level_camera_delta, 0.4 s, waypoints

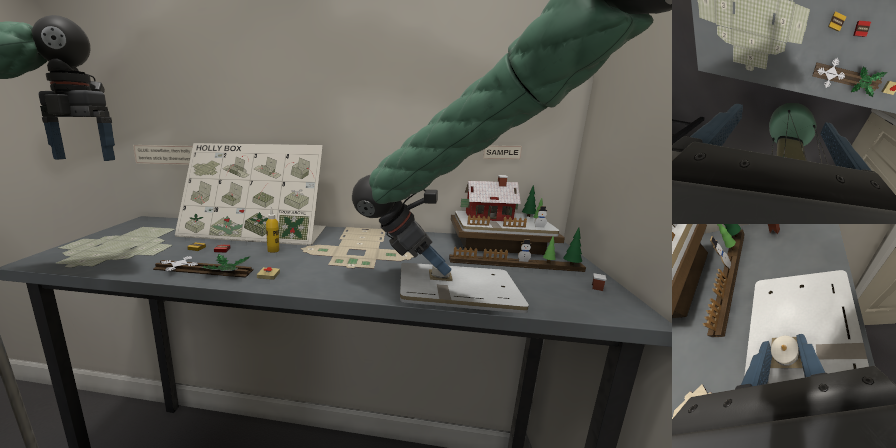R 224 292 708, 71 70 -1, -2 0 -100, 36. L -517 66 744, 0 100 0, 98 0 -20, 110. Base. Camera 334, 0 28 96, 100 0 0

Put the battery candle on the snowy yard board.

R500506500500500500496 L500500500 B500500500
